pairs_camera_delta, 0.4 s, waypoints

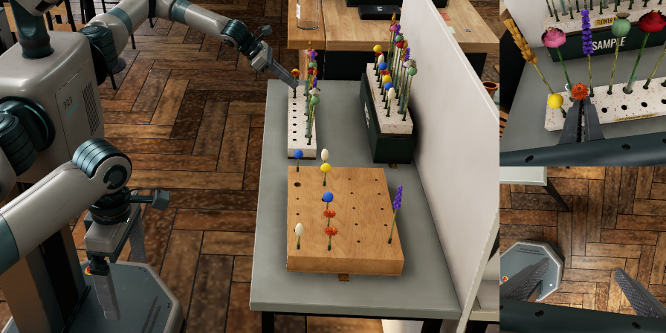R -222 210 979, 1 81 58, -17 58 -80, 128. L 147 -277 1820, 75 56 34, -7 58 -81, 6. Base. Camera 926, -1 -81 -58

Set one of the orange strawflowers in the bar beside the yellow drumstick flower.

R: position x=+0 y=+0 z=+0 | L: position x=+0 y=+16 z=+11 grip=+1 | base forward=+0 left=+0 turn_left=+0.0
